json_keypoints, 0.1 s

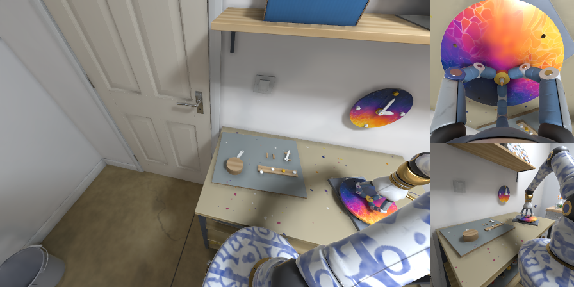R 436 -361 43, 1 1 -100, -49 87 0, 24, tips 0 -20 133, 17 10 133, -18 10 133. Base. Camera 16 171 686, 65 17 -74, 25 -97 0
{"arm": {"points": [435.3, -362.0, 163.2, 446.8, -380.6, 43.1, 425.2, -341.7, 43.3], "thumb": [0.0, -20.4, 132.9], "index": [16.8, 10.1, 133.1], "middle": [-17.8, 10.2, 133.4]}, "base": [0.0, 0.0, 0.000]}

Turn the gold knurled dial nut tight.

{"arm": {"points": [435.4, -362.1, 162.9, 442.9, -373.7, 42.9, 429.2, -348.7, 43.0], "thumb": [0.0, -16.5, 129.9], "index": [9.8, 5.1, 128.1], "middle": [-9.8, 5.2, 128.4]}}
